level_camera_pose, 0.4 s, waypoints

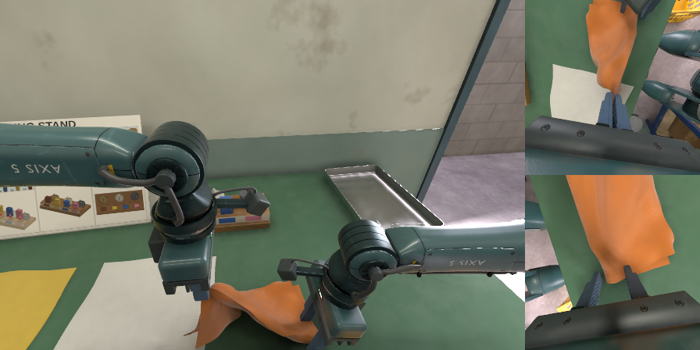R 85 452 216, -25 97 -1, -10 -1 99, 41. L -88 318 209, -1 100 -1, 12 -1 -99, 4. Base. Head -6 31. Camera 471, 0 52 85, 100 0 0
R521613304475597499490499599041 L478580302499600499512499401004 B500500500 E500500

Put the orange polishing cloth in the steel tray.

R521615304 L478580302499600499512499401005
